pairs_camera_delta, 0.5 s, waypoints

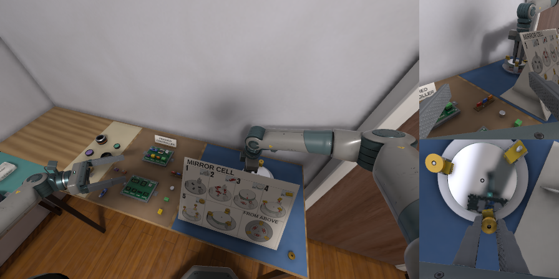R 174 168 834, 1 67 74, -11 74 -67, 23. L -355 115 704, 91 -18 38, 41 51 -76, 128. Base. Camera 1570, 0 -67 -74

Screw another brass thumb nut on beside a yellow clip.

R: position x=-1 y=+1 z=+1 rotation rx=-0.1 ry=-21.1 rz=-23.4 grip=+15 | L: position x=+0 y=+0 z=+0 rotation rx=+0.0 ry=-0.1 rz=+0.0 | base forward=+0 left=+0 turn_left=+0.0
